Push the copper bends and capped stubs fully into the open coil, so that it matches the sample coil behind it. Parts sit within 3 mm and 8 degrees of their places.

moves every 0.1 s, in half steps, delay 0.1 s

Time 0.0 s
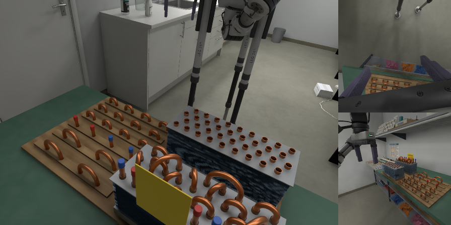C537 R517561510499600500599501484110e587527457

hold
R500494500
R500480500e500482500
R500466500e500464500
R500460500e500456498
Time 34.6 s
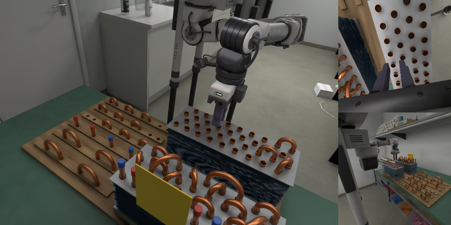C537 R540593365501600499554500584022e602545429

R403514544
R403520542
R405526542
R409538542
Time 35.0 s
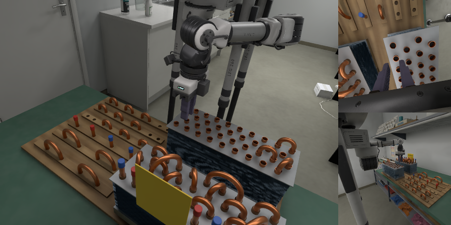C537 R519596374501600499554500584022e595544422

R413548539
R424564535
R434576530
R443584524
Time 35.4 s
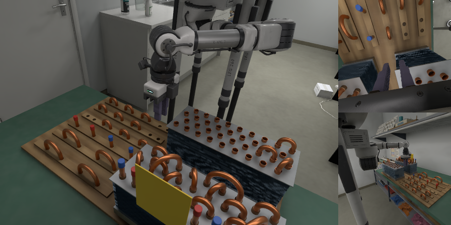C537 R501606382501600499554500584022e585547414

R451586521
R464580517
R475570512
R487552506
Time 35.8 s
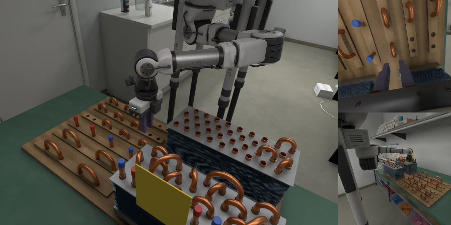C537 R491624387501600500554500584022e578554408

R494534503
R498516500
R500506500
hold
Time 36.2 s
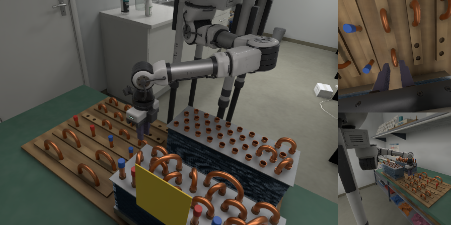C537 R489632387500600499554500584022e576558406

hold
R502512500
R502526500500502500500
R502534500
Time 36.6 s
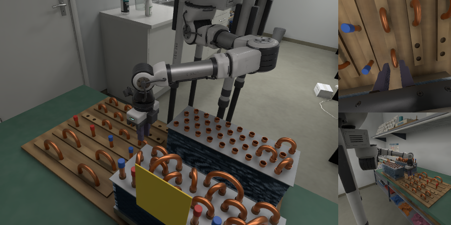C537 R489634387500600499554500584022e576559406

R500534500
R500524500
R500512500
R500506500
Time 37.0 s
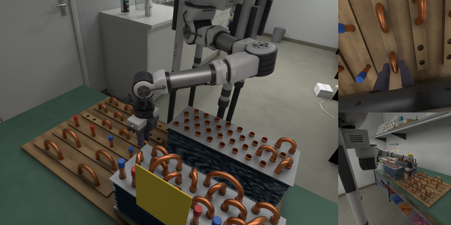C537 R489640387500600499555500584022e575562406

hold
hold
R500500500500500502478
hold
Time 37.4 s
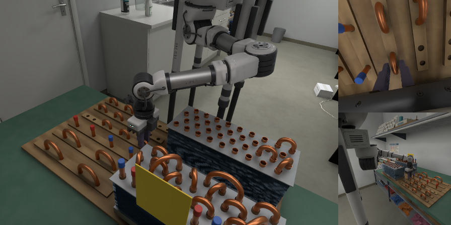C537 R489640387500600499555500584022e575562406

R500500500500500500500
hold
hold
hold
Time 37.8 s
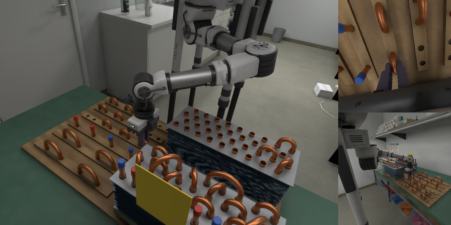C537 R489640387500600499555501584012e576563406

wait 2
R500480500
R502458500
R508428497
R516406496
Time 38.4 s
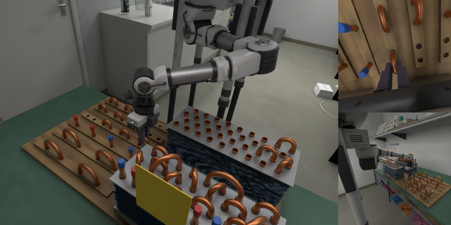C537 R489634387500600499555501584012e576560406

R521392493
R525390492e521450521
R529390490e519456521
R534392487
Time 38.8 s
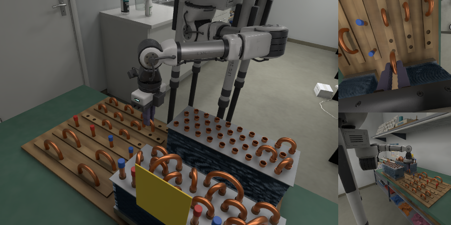C537 R494612386499600499555501584012e580550410

R548398483
R562410479
R579428472
R592448468
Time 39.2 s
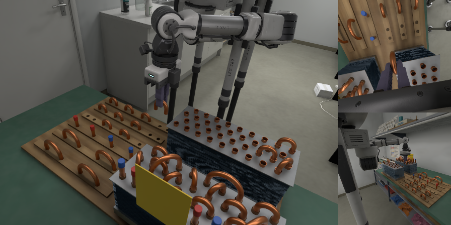C537 R505592382499600499555501584012e587541417

R602470465
R606486464
R608494462
R610498462
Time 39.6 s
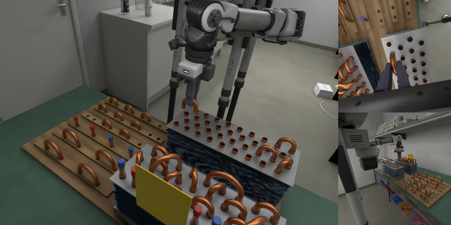C537 R526586375499600500555501584012e598541426

R610500464
R608502464
R608500462
R608502462
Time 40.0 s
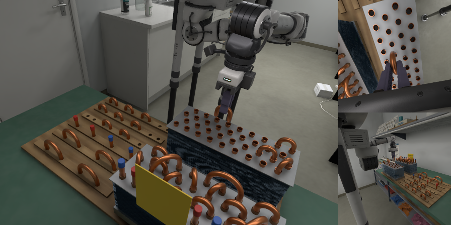C537 R549586367499600500555500584012e606544434

R608510462
R602522465
R581536472
R556548482
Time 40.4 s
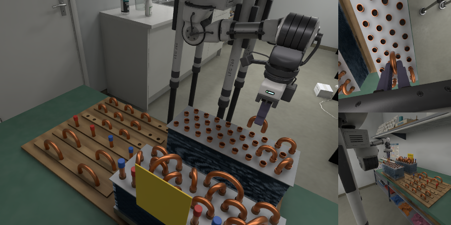C537 R571589360500600500555500584012e610548439

R529548490
R510536497
R500520500
hold
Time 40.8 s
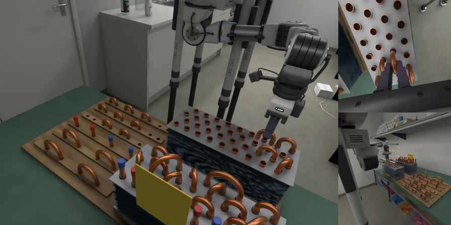C537 R576597358500600500555500584012e612552440

hold
hold
R500506500
R500512500500498500500
R500518502
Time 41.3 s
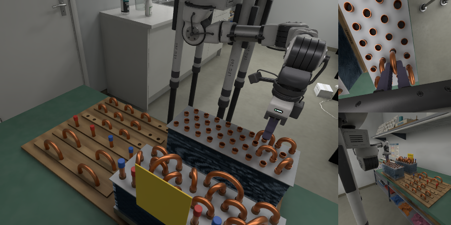C537 R576599358500600500555500584012e613553440

R500520500
R500518500
R500514500
R500508500
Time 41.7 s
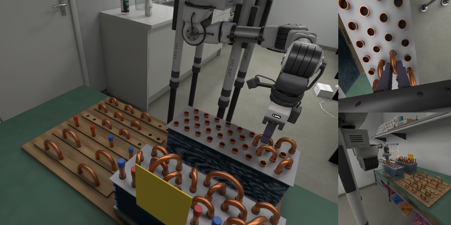C537 R576602358500600500554500584012e613555440

hold
hold
R500502500500500498510
R500500500
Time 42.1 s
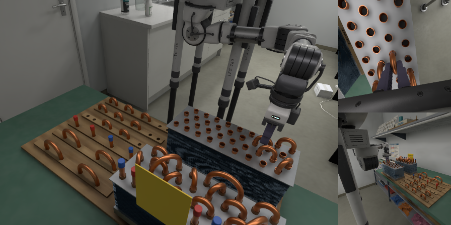C537 R576603358500600500554500584012e613555440

hold
hold
hold
hold
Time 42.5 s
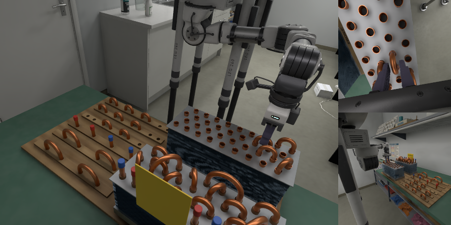C537 R576603358501600499554500584022e613555440

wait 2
R500482500
R498464502
R491448507
R478442517
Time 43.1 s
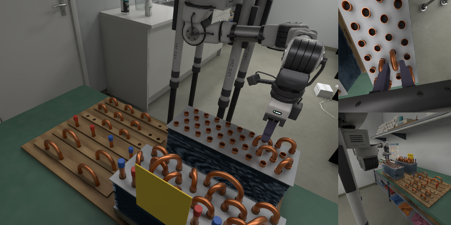C537 R576598358501600499554500584022e613553440

R457454535
R435476552
R422498562
R416510565
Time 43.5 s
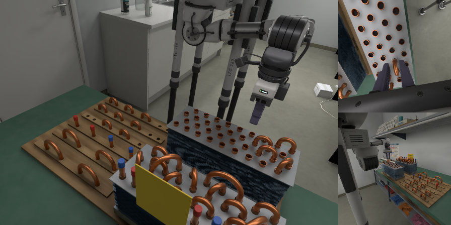C537 R566590366501600499554500584022e613548442

R416518565
R415520567
R415520567
R417522567
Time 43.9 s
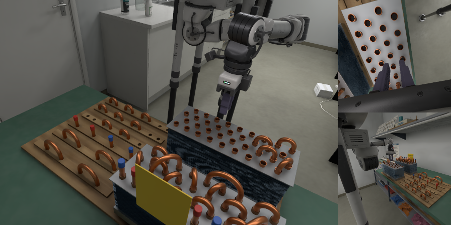C537 R548593380501600499554500584022e613548442

R416522565
R414524565
R416526565
R418530564
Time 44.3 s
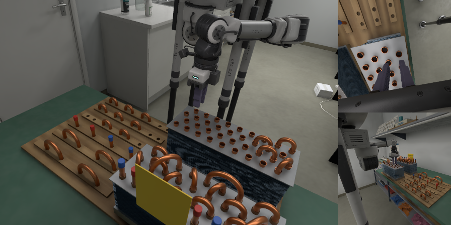C537 R530598394501600499554500584022e610547438

R420534562
R422540562
R422544560
R424550560
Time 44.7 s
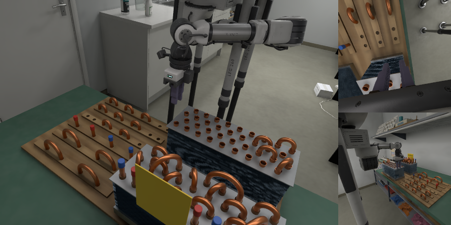C537 R514606407501600499554500584022e602546429

R425554557
R427556557
R431556554
R435558552500500502500
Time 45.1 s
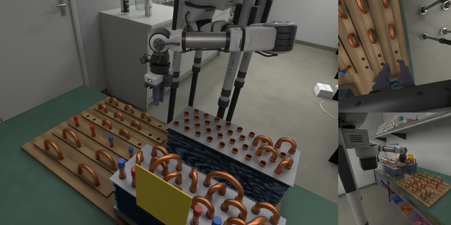C537 R496619420501600499554500584022e585549413

R446556542
R458552532
R477542520
R491530507
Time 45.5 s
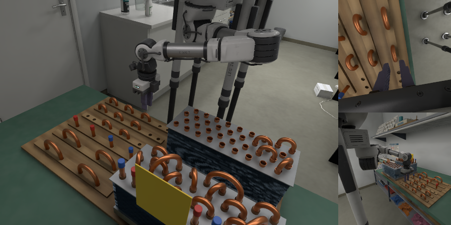C537 R487630427500600499554501584022e573554406

R500516502
hold
hold
hold
R500514498500502500500
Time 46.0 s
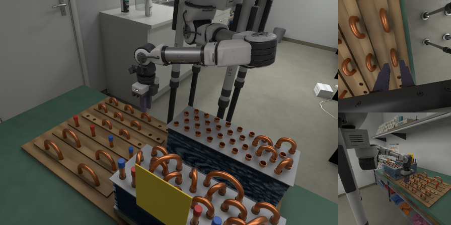C537 R487632427500600499554501584022e573555406

R500528498
R498536498500502502500
R500534498
R500524500
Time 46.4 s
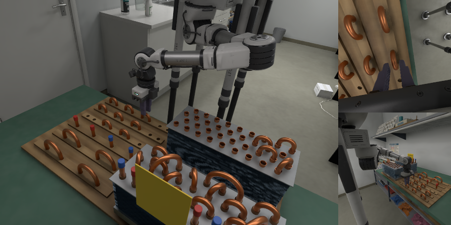C537 R487637427499600499555501584022e572557405

R500512500
hold
hold
R500500500500500500478
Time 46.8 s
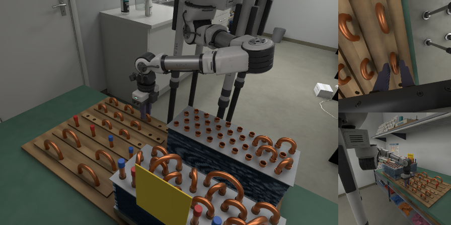C537 R487640427499600499555501583022e572559405

hold
hold
hold
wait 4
R500484500
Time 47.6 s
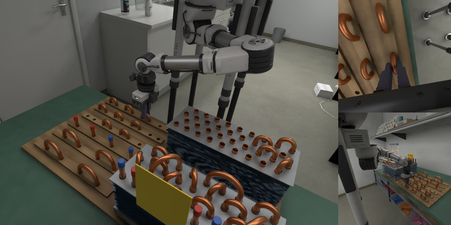C537 R487640427499600499555501583012e572559405

R502464498500498500500
R513440490500492500500
R526426482502484500500
R542418470502478498500
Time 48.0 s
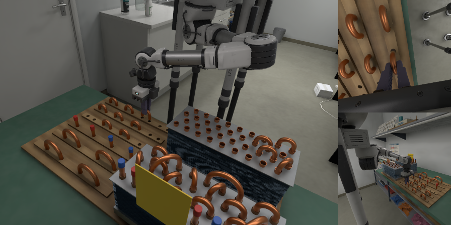C537 R488633426499600499553501585012e574555406

R551418462500474498500e567462547
R559418459500472500500
R560418457500472500500
R562420455500472500500
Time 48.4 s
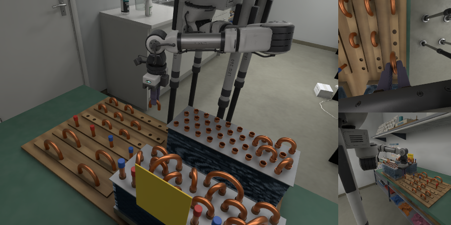C537 R498616419499600499537501593012e588547416

R562426453500472498500
R567434450502470498500
R573442447502472498500
R578452442500472500500
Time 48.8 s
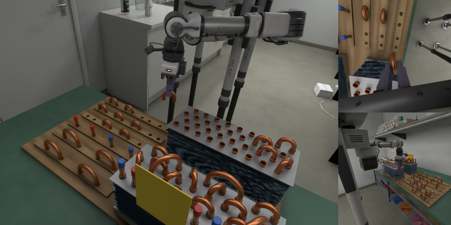C537 R511600409499600500517500598012e600541428

R582464440498472500500
R586478437500472498500
R588488435500472498500
R588496435500472500500
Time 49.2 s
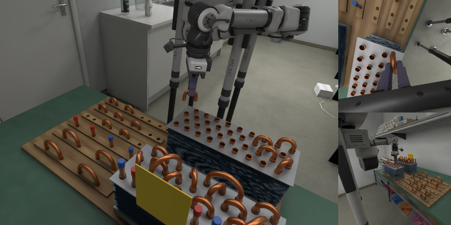C537 R528592397499600500497500600012e608540439

R588500435498472500500
R588504435500472498500
R589504434500472498500
R588504437500472498500
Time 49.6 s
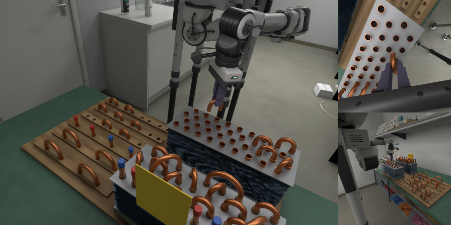C537 R547592383499600500477500597012e613542445

R584506439498474498500
R571512447498478498500
R554518458498482500500
R531524475500488500500
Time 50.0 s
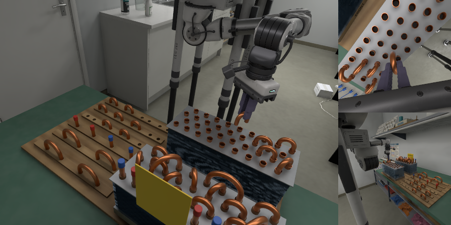C537 R565593371500600500459500591012e614544446

R511524490
R500516498
hold
hold
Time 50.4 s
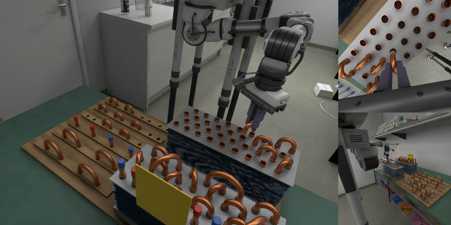C537 R569598368500600500454500589012e614546446

hold
R500506500
R500514500
R500520500
R500520500498500500500
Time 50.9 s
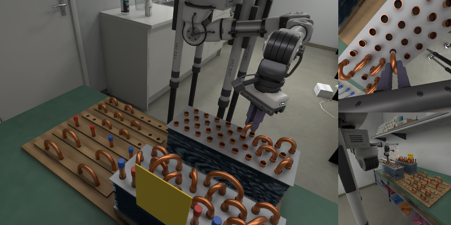C537 R569600368500600500454500589012e614547446

R500518500
R500514500
R500508500
hold
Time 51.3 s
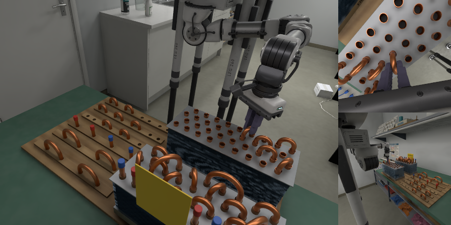C537 R569602368500600499454501589012e615548446

hold
R500502500502500500510
R500500500
hold
hold
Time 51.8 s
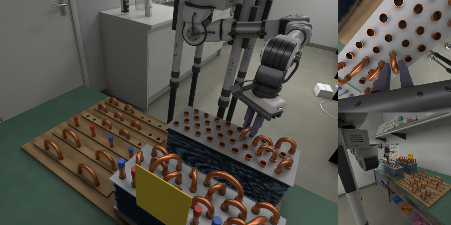C537 R569603368500600500454501589022e615548446

hold
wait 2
R500482500
R498464500
R489452506
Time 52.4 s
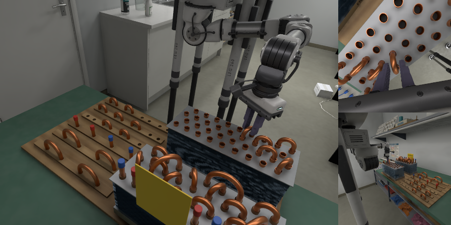C537 R569601368500600500454500589022e615548446

R474450514500502500500
R449464526500510500500
R425482537500516500500
R412502545500524500500
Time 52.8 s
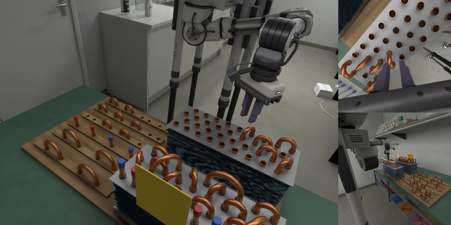C537 R563592371500600499457501590022e613543446

R406512548500528500500
R406518550500530500500
R406522550500532500500
R406522548502532502500
